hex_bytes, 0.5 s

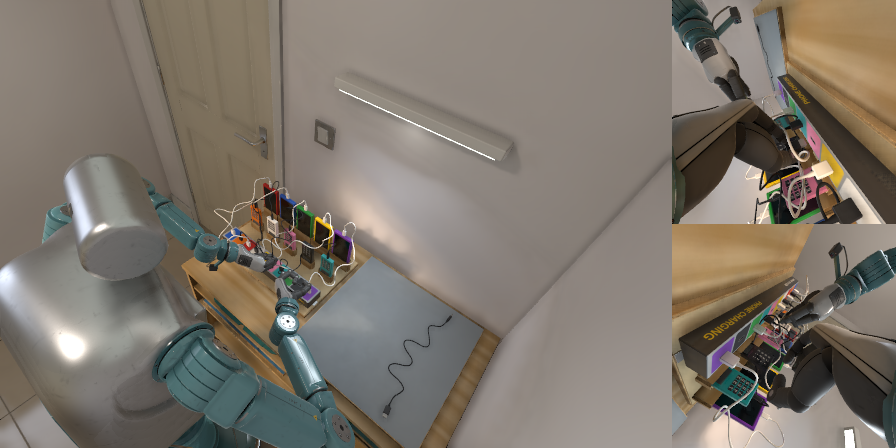R -23 911 652, 61 22 76, -78 1 62, 11, tips 18 28 106, 18 66 108, 6 43 74. L -132 951 753, 54 50 68, -79 2 61, 3, tips 16 -34 124, 16 -58 126, 6 -45 63. Base. Camera 1843, 6 71 70, 100 -9 0

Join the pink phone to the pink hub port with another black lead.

800800800800800800E1B80080080080080080080080080085881584B80C7DC7B3FFF800800800800800800800800800800800800
